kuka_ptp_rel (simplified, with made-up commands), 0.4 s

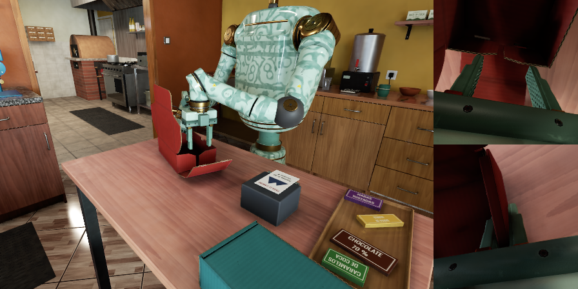R joints 20 13 -41 100 35 -102 -104, 459 -108 23, 43 -1 -90, -3 -100 0, 9. L joints 44 21 -51 100 96 -138 13, 437 120 103, 1 1 -100, -100 5 -1, 60. Torso joints 384. Base. Camera 788 832 414, -47 -80 -37, -86 50 2

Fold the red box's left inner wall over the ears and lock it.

R: PTP_REL {A1 0.03, A2 0.25, A3 -0.18, A4 -0.14, A5 -0.12, A6 0.86, A7 -0.30}
R: GRIP(0.0)
L: PTP_REL {A1 -8.42, A2 8.78, A3 10.88, A4 11.59, A5 -2.52, A6 2.54, A7 -31.10}
L: GRIP(40.3)
SET_torso({t1 1.5})
